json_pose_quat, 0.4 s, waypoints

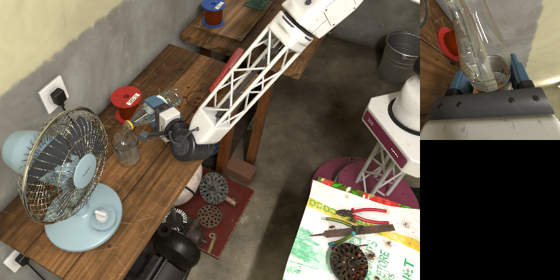R 1000 -113 124, 42 -91 -2, -10 -6 99, 61. Camera 1063 675 928, -19 -60 -78, -96 29 1
{"arm": {"position": [1.000, -0.113, 0.124], "rotation": [0.675, 0.704, 0.113, 0.192], "gripper": 0.061}}

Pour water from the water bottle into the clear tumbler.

{"arm": {"position": [1.004, -0.110, 0.113], "rotation": [0.620, 0.726, 0.002, 0.296], "gripper": 0.056}}
